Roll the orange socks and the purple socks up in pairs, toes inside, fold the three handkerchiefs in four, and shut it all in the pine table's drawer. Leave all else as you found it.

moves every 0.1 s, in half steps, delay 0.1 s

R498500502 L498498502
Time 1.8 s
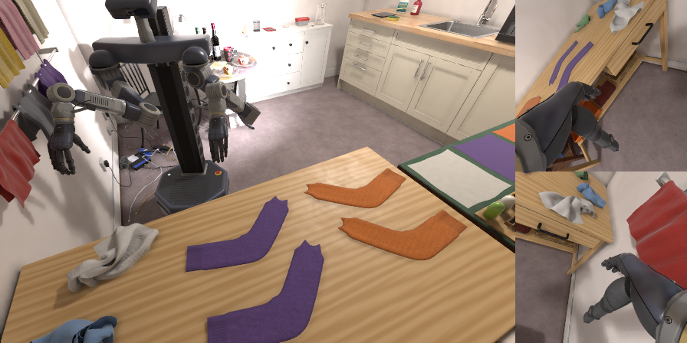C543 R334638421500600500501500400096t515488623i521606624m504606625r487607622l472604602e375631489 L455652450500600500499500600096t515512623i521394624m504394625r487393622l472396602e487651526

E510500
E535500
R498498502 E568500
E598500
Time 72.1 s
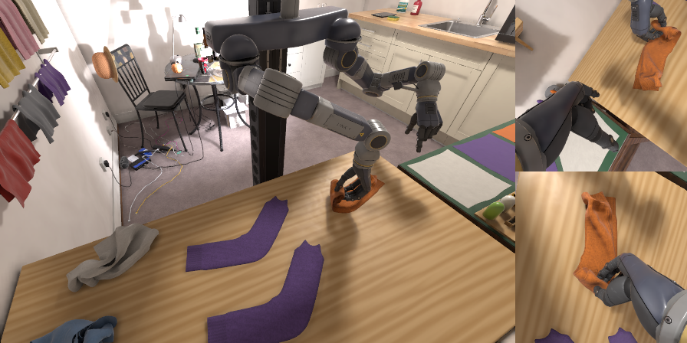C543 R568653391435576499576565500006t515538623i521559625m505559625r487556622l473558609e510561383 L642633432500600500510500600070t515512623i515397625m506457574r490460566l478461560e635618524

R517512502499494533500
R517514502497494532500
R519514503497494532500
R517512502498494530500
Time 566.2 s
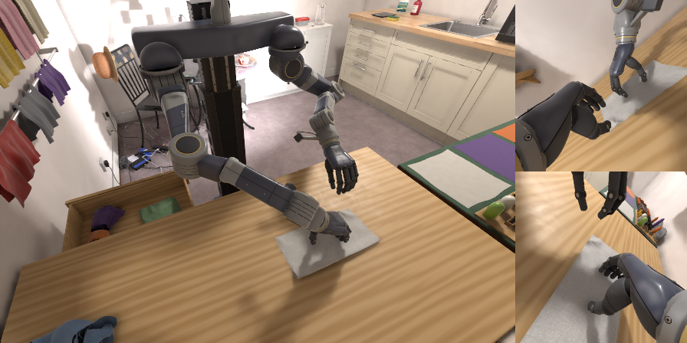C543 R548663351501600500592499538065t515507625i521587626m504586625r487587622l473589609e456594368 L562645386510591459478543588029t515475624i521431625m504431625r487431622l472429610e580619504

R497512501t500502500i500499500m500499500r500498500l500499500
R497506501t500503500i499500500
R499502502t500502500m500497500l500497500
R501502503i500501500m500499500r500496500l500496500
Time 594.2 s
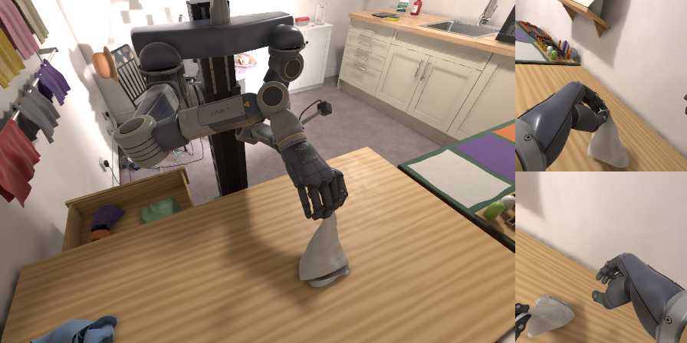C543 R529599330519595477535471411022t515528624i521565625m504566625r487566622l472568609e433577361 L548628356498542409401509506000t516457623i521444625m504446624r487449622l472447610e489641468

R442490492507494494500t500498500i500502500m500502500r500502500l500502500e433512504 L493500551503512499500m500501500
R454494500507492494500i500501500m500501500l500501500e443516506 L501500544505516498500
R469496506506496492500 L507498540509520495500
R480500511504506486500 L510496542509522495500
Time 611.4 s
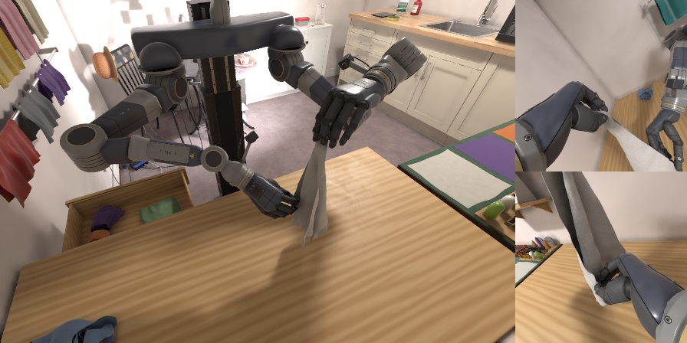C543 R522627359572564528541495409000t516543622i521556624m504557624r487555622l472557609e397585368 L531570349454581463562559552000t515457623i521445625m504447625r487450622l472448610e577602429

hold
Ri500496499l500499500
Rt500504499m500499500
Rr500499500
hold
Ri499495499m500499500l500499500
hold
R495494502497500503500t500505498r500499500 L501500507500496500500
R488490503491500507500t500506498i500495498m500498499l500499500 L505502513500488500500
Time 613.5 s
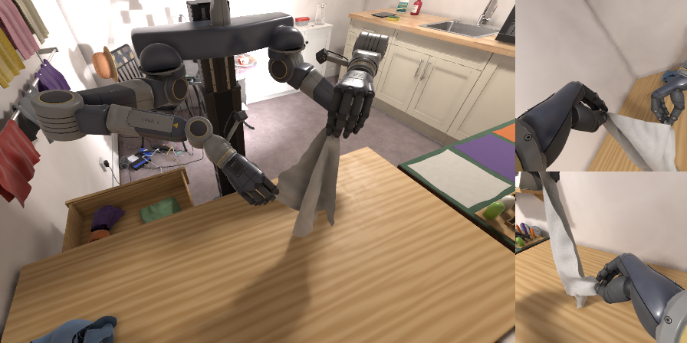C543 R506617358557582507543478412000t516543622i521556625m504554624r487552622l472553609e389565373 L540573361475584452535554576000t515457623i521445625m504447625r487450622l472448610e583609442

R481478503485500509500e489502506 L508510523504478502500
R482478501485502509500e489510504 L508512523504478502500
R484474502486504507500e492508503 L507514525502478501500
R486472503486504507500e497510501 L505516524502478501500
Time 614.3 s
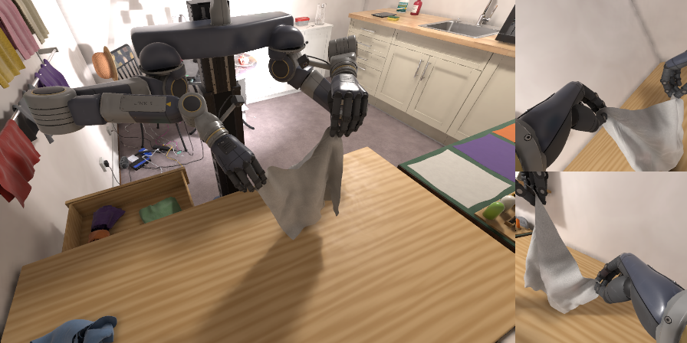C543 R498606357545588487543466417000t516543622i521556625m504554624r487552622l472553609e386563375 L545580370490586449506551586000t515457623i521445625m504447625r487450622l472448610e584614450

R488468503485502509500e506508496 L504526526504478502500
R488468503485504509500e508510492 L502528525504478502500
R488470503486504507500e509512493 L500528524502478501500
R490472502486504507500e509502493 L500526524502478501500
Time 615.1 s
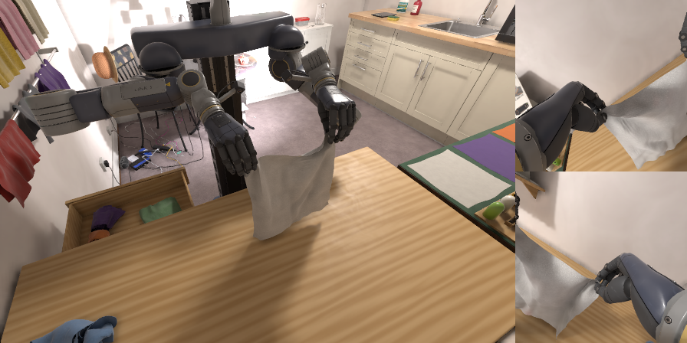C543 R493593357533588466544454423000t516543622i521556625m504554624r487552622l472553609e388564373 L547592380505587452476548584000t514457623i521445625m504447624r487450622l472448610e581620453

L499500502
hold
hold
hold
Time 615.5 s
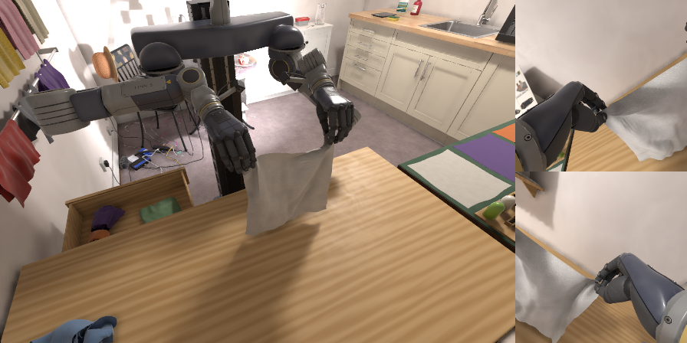C543 R493592357532588464544453424000t516543622i521556625m504554624r487552622l472553609e388563373 L547593381506588452472547584000t514457623i521445625m504446624r487450622l472448610e581620453

hold
hold
hold
hold
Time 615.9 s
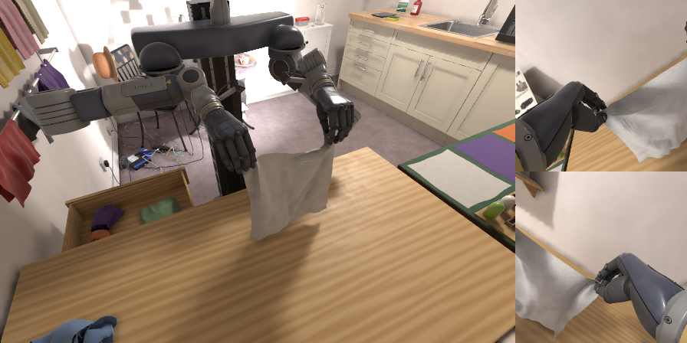C543 R493592357532588464544453424000t516543622i521556625m504554624r487552622l472553609e388563373 L547593381506588452472547584000t514457623i521445625m504446624r487450622l472448610e581620453

hold
hold
hold
hold
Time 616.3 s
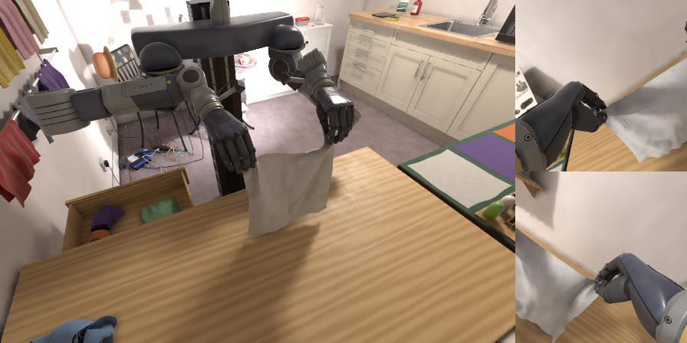C543 R493592357532588464544453424000t516543622i521556625m504554624r487552622l472553609e388563373 L547593381506588452472547584000t514457623i521445625m504446624r487450622l472448610e581620453

hold
hold
hold
hold
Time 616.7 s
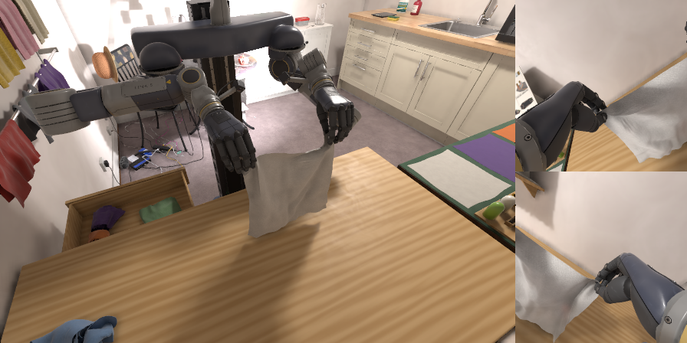C543 R493592357532588464544453424000t516543622i521556625m504554624r487552622l472553609e388563373 L547593381506588452472547584000t514457623i521445625m504446624r487450622l472448610e581620453

hold
hold
hold
hold
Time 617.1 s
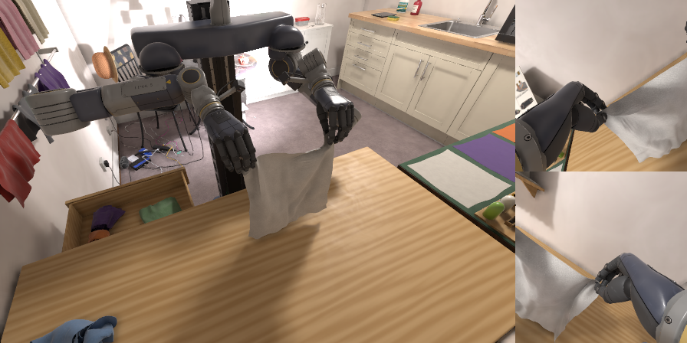C543 R493592357532588464544453424000t516543622i521556625m504554624r487552622l472553609e388563373 L547593381506588452472547584000t514457623i521445625m504446624r487450622l472448610e581620453

hold
hold
hold
hold
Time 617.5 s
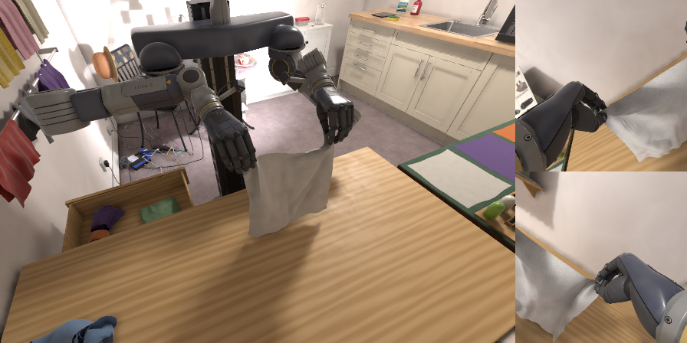C543 R493592357532588464544453424000t516543622i521556625m504554624r487552622l472553609e388563373 L547593381506588452472547584000t514457623i521445625m504446624r487450622l472448610e581620453

hold
R503508497 L502508496
R506516492 L504516491
R507520488 L506520487
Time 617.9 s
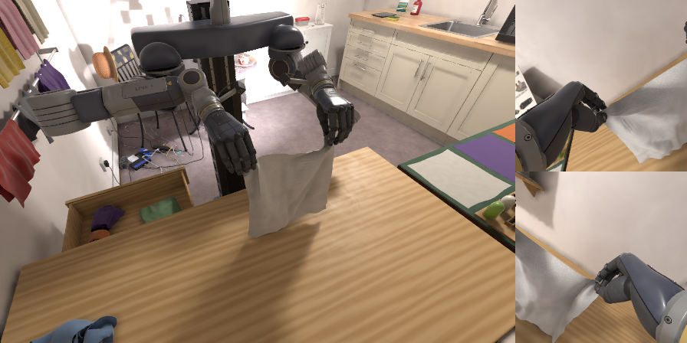C543 R493593356532588464544453424000t516543622i521556625m504554624r487552622l472553609e389564373 L547594380506588452473547584000t514457623i521445625m504446624r487450622l472448610e581620453

R508522486 L506522485
R507524483 L507524483
R508524482 L508524482
R510524478 L512524477
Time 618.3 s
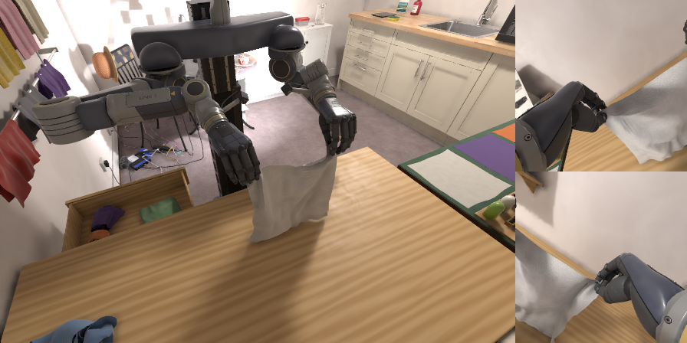C543 R495599352532588464544453424000t516543622i521556625m504554624r487552622l472553609e390568372 L549600376506588452473547584000t514457623i521445625m504446624r487450622l472448610e578625457

R514524473e511510494 L514526473
R516526468 L514526467
R518526462 L518528464e494506508
R518528458 L519528460
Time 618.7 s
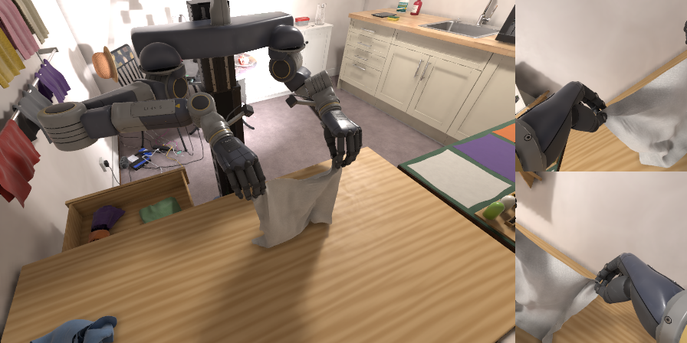C543 R498605345532588464545453424000t516543622i521556625m504554624r487552622l472553609e392571370 L552606369506588453473547584000t514457623i521445625m504446624r487450622l472448610e576629459

R518530458 L520528459
R520530459 L519528456
R521528457e519516491 L519530456
R520528459e521512492 L520530459
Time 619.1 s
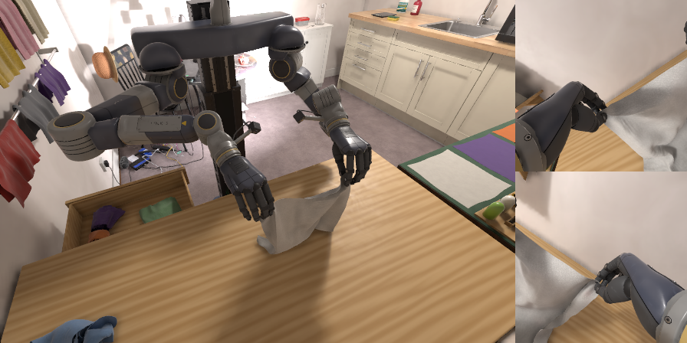C543 R503611335532588464545453424000t516543622i521556625m504554624r487552622l472553609e395577368 L556612359506588453473547584000t514457623i521445625m504446624r487450622l472448610e574630460

R519526460 L519528460
R518528462 L518528462
R517530461 L518530464
R516530463 L517530461
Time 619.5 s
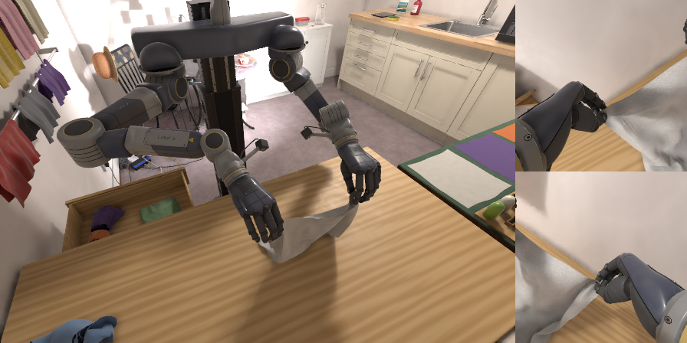C543 R507618326532588464545453424000t516543622i521556625m504554624r487552622l472553609e399580367 L561619350506588453473547584000t514457623i521445625m504446624r487450622l472448610e573631458

R516530463e525516493 L517532461
R518532464e525514493 L518530464
R518530464 L518530464
R518530464 L517530466e503490484
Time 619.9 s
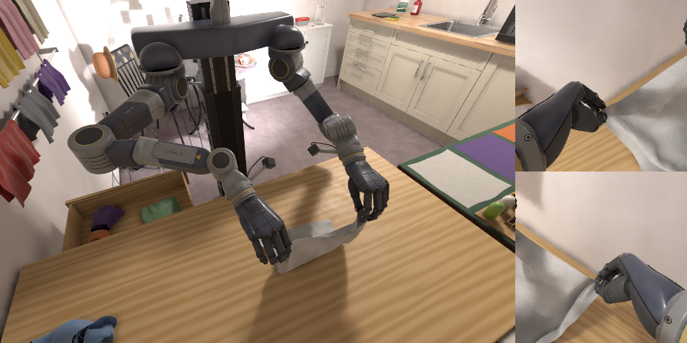C543 R511625317532588464545453424000t516543622i521556625m504554624r487552622l472553609e404584365 L564626341506588453473547584000t514457623i521445625m504446624r487450622l472448610e572630456

R515530465 L515530465
R514528467 L516528468
R513526469 L515526470
R515524471 L513524471
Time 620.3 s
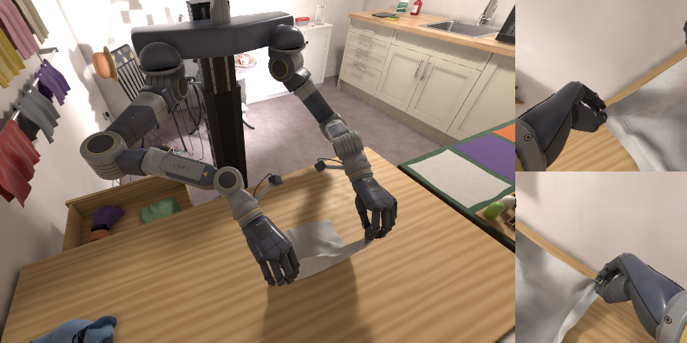C543 R514632309532588464545453424000t516543622i521556625m504554624r487552622l472553609e409589364 L568633333506588453472547584000t514457623i521445625m504446624r487450622l472448610e572629453

R510522476e524504495 L512522477
R506512487e517500496 L506512487
R502500496e507502499
Re504502500 L499496502
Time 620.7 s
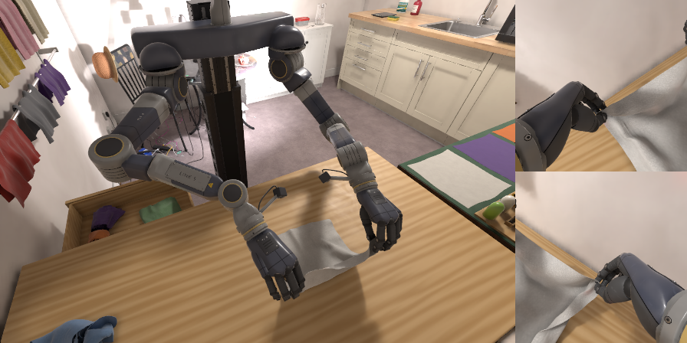C543 R517636304532588464545453424000t516543622i521556625m504554624r487552622l472553609e413590364 L570637329506588453472547584000t514457623i521445625m504446624r487450622l472448610e572628450

hold
hold
hold
hold
R492498518 L495500511
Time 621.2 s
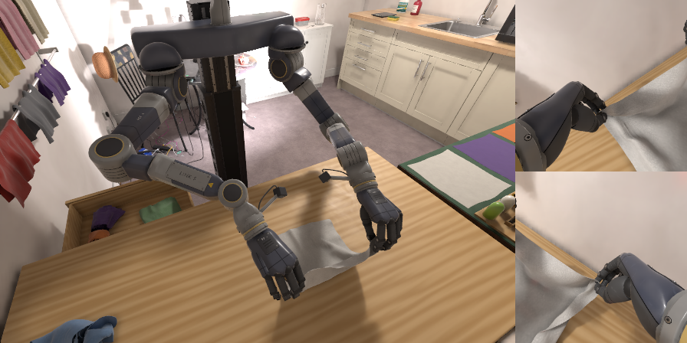C543 R517636304532588464544453424000t516543622i521556625m504554624r487552622l472553609e413590364 L570637329506588452472547584000t514457623i521445625m504446624r487450622l472448610e572628450

R482500536 L491500520
R478502545 L489500526
R477502549 L485502529
R478502547e476510509 L485504529
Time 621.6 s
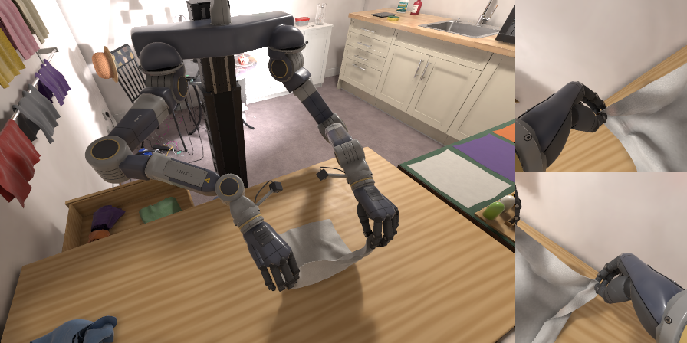C543 R514636311532588464544453424000t516543622i521556625m504554624r487552622l472553609e409593365 L569637332506588452472548584000t514457623i521445625m504446624r487450622l472448610e571630452

R480506546e479506508 L487504529
R482508542 L487508531
R483512539 L487512531
R484516537 L486516533e489518526
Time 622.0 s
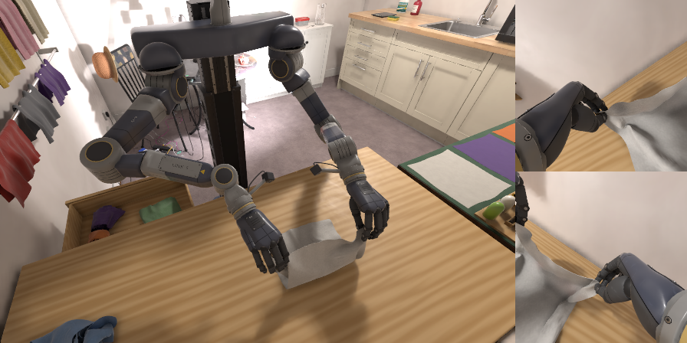C543 R510638320532588464544452424000t516543622i521556625m504554624r487552622l472553609e403596368 L566639338506588452472548583000t514457623i521445625m504446624r487450622l472448610e568634458

R485520535 L485520535e485518529
R484524532 L484524537
R486524533 L482524536
R486526533e490520513 L483526534
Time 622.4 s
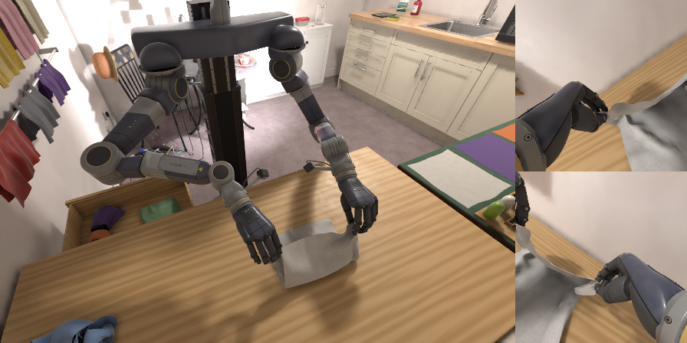C543 R506642328532588464544452424000t516543622i521556625m504554624r487552622l472553609e399601371 L563643345506588452472548583000t514457623i521445625m504446624r487450622l472448610e564639465

R487526531499500502500 L486526533
R485526530499504502500 L487526531501500498500
R487526531498508504500 L485526529502500496500
R488526532497508503500 L485526530500500496500
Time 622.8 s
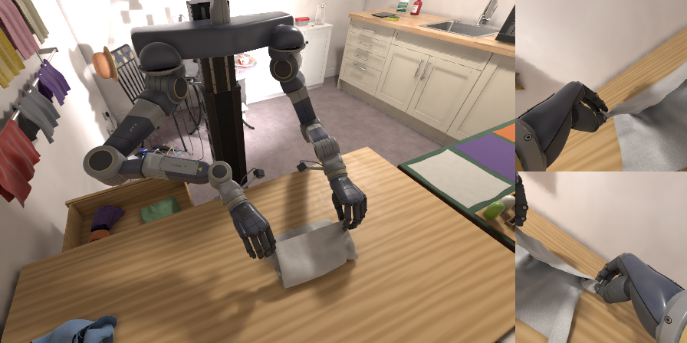C543 R503648334531588463544453424000t516543622i521556625m504554624r487552622l472553609e397606375 L560649352507588452473548584000t514457623i521445625m504446624r487450622l472448610e556644472

R489526530497508503500 L487528531500502496500
R487528529497508503500 L487526529500502496500
R488526528497508503500e505524513 L487528529500500496500e442514527
R489524526497508503500e507520509 L487526525e440510522
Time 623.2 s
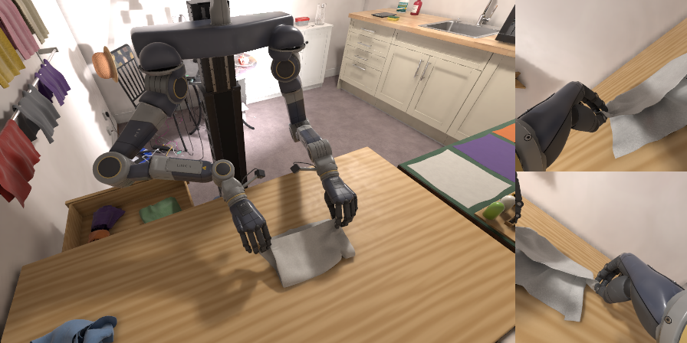C543 R501654341527587459540452422000t516543622i521556625m504554624r487552622l472553609e397614379 L557655359509587452475549584000t514457623i521445625m504446624r487450622l472448610e544649480

R492522523497508503500 L490520522502500496500e447506516
R493520521497506503500 L491516520500502496500e472502519
R491520520497506503500 L491518520e511496529
R492516518497508501500 L492518518499500497500e532492531
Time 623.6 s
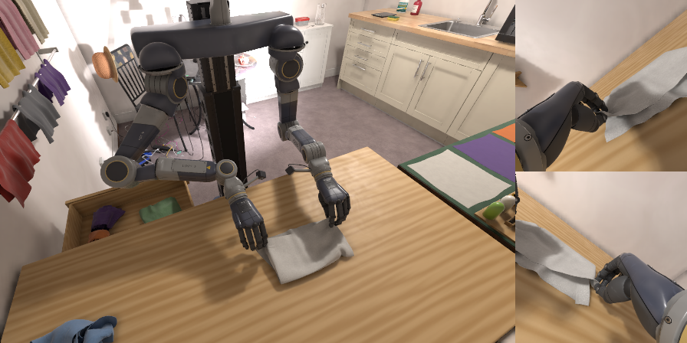C543 R498659345522587456537450421000t516543622i521556625m504554624r487552622l472553609e399618381 L555660363512587452477550584000t514457623i521445625m504446624r487450622l472448610e533650484

L494512513e521494518
hold
hold
hold
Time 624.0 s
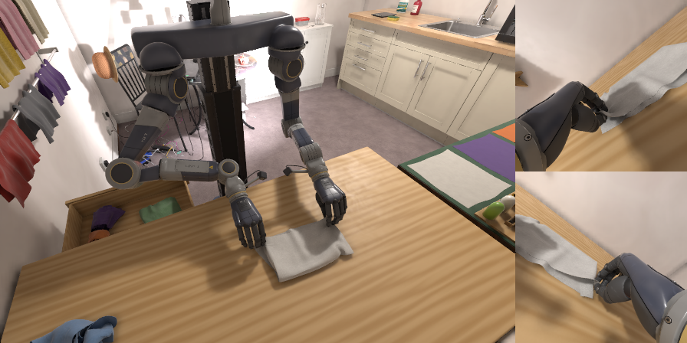C543 R498661348520586454534450421000t516543622i521556625m504554624r487552622l472553609e400621383 L554663365513586451477550583000t514457623i521445625m504446624r487450622l472448610e537649488

hold
hold
L500496504
hold
R499500502
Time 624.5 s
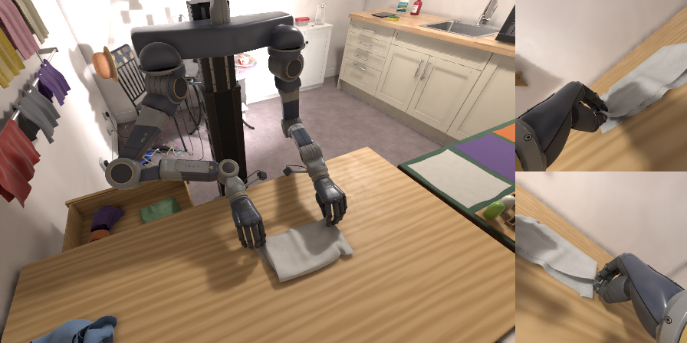C543 R497661347520586454534450421000t516543622i521556625m504554624r487552622l472553609e400621383 L554662366513586451477550583000t514457623i521445625m504446624r487450622l472448610e538649489

hold
hold
Re499508508
Re494530530
Re493548551
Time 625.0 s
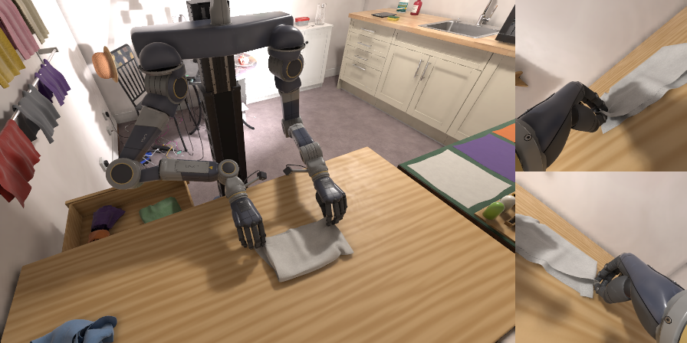C543 R497661347520586454534450421000t516543622i521556625m504554624r487552622l472553609e400621383 L554662366513587452477550583000t514457623i521445625m504446624r487450622l472448610e538649489

Re495554561
Re500552565
Re504548567
Re510544568
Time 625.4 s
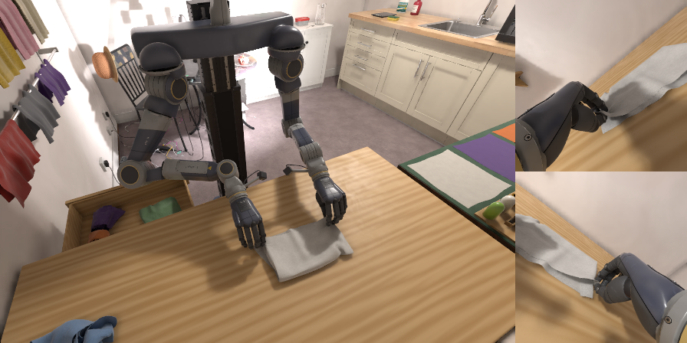C543 R497661347520587454534450420000t516543622i521556625m504554624r487552622l472553609e399632396 L554662366513586452477550583000t514457623i521445625m504446624r487450622l472448610e538649489

Re515542567
R500490500500496500500e511526546 L499490502
R501472498500492500500 L499472502e511498494
R500458496501490498500 L497458501e514498488
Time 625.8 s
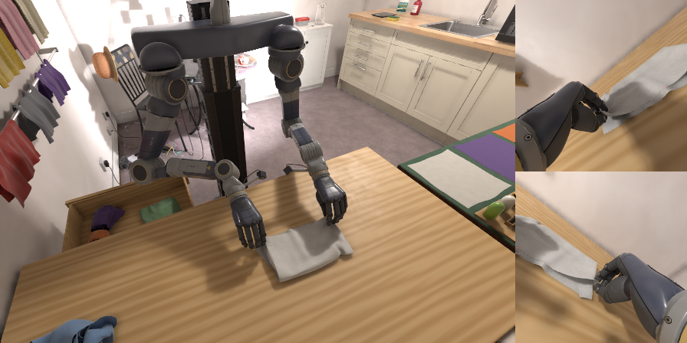C543 R498660347521587455536450421000t516543622i521556625m504554624r487552622l472553609e401641409 L554661366513587452477550583000t514457623i521445625m504446624r487450622l472448610e537649488

R501450494501488498500 L500450500e502504481
R501446494501486498500 L499446502
R502444494501486498500 L499444502
R502442496501488498500 L499442502
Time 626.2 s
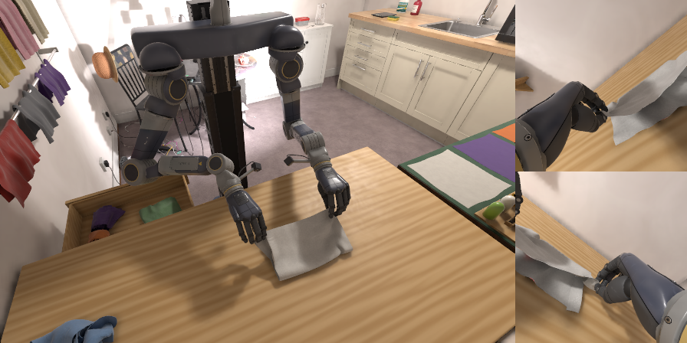C543 R498649346526587458543450425000t516543622i521556625m504554624r487552622l472553609e398636403 L554650366513587452477550584000t514457623i521445625m504447624r487450622l472448610e539649485

R500440496501488498500 L499442502
R500440496499488497500 L501442503
R500442496499488497500e483456458 L501442503
R498444499501486498500e481450457 L499442502
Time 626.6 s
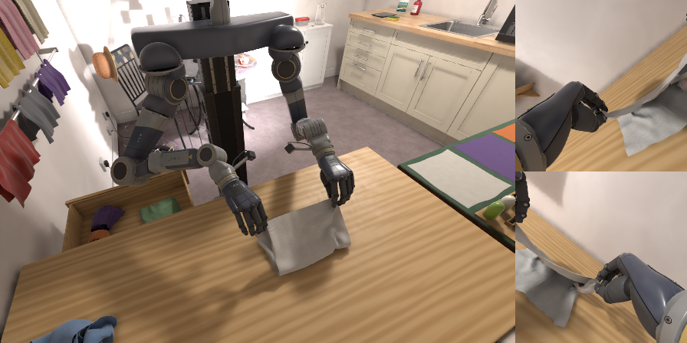C543 R498636345531586460549450429000t516543622i521556625m504554624r487552622l472553609e395630395 L554637366513587452477550584000t514457623i521445625m504446624r487450622l472448610e548648480

R497444503502486501500 L498442504499500502500
R495442507502486501500 L495442507501500503500
R494440508503486499500 L493440510501500503500
R491438511503486499500 L492440514501500503500e547468466
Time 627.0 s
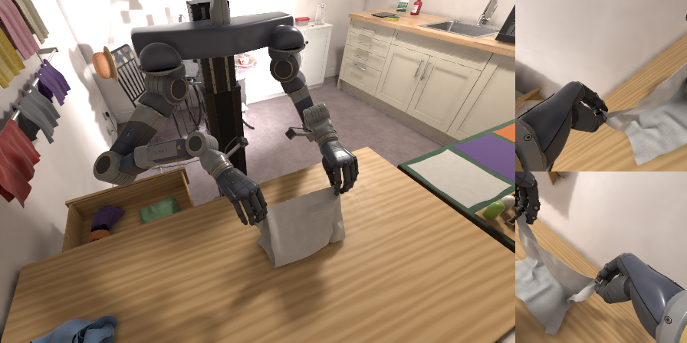C543 R498624345535587465556451434000t516543622i521556625m504554624r487552622l472553609e391619387 L553625366512587452477549584000t514457623i521445625m504446624r487450622l472448610e559643472

R490438513503486499500 L493440517500500504500e545466467
R489438515503486499500 L492438518e542466464
R488440517503486499500 L489440519499498502500e539464460
R488442517502486501500 L487440520501498503500
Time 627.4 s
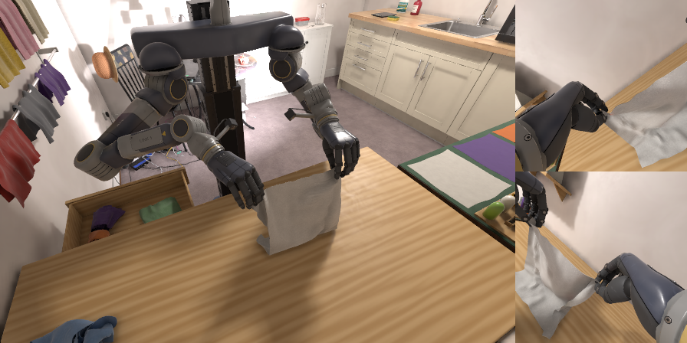C543 R496610348539587471563452439000t516543622i521556625m504554624r487552622l472553609e386607382 L552611370510587452475549584000t514457623i521445625m504446624r487450622l472448610e569636465

R488442517502486501500 L489442521500500504500
R490444518503486499500e480450496 L489444519
R491446516503486499500e481454498 L489446519501500503500
R490450513503486499500e487462501 L490450518
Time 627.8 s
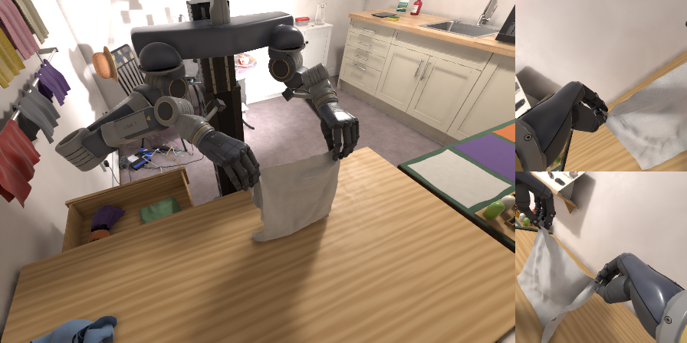C543 R494598352542588476569452445000t516543622i521556625m504554624r487552622l472553609e381596381 L549599374508587452474548584000t514457623i521445625m504446624r487450622l472448610e576627456

R490454513503486499500e488470502 L493454517501500503500
R493466510501490498500e490478502 L494466513
R498484506e500490500 L498484506499500502500
R500496504500498500500e503500499 L499496502
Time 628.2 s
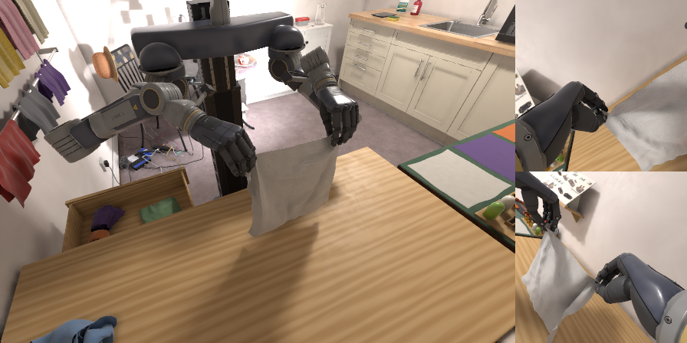C543 R492590354544588481573452451000t516543622i521556625m504554624r487552622l472553609e378588381 L548591376507588453473547584000t514457623i521445625m504446624r487450622l472448610e580619448

hold
hold
R499500502
hold
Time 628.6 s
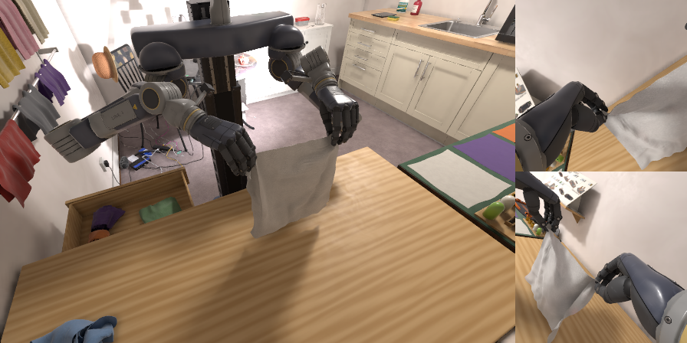C543 R493590354544588481573453451000t516543622i521556625m504554624r487552622l472553609e378588381 L548591376506588453473547584000t514457623i521445625m504446624r487450622l472448610e580619448

hold
hold
hold
hold
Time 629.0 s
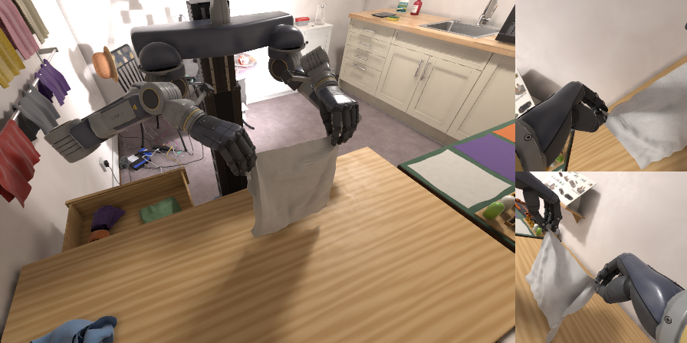C543 R492590354544588481573453451000t516543622i521556625m504554624r487552622l472553609e378588381 L548591376506588453473547584000t514457623i521445625m504446624r487450622l472448610e580619448

hold
hold
hold
hold
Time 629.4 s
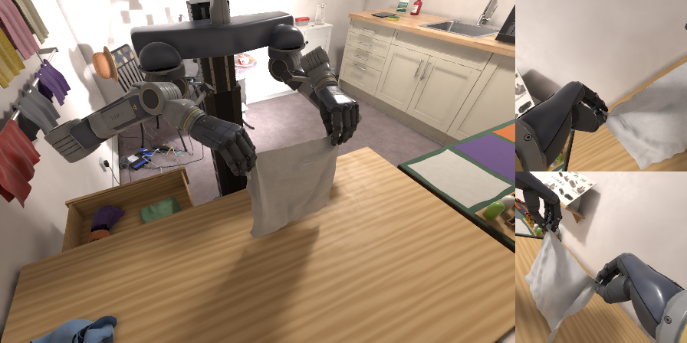C543 R492590354544588481573453451000t516543622i521556625m504554624r487552622l472553609e378588381 L548591376506588453473547584000t514457623i521445625m504446624r487450622l472448610e580619448

hold
hold
hold
hold
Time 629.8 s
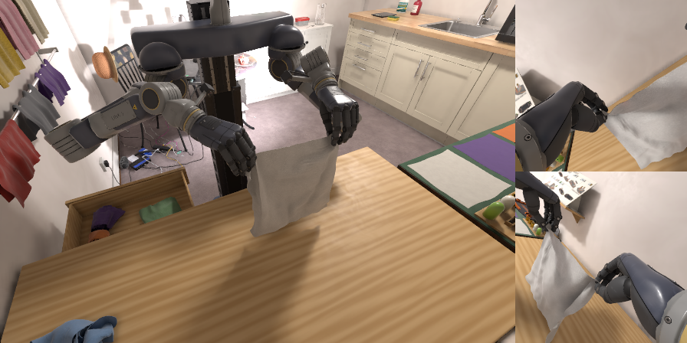C543 R492590354544588481573453451000t516543622i521556625m504554624r487552622l472553609e378588381 L548591376506588453473547584000t514457623i521445625m504446624r487450622l472448610e580619448

hold
R506498481500504500500 L505498483
R513498460500506500500 L512498462
R517500444499506502500 L517500446
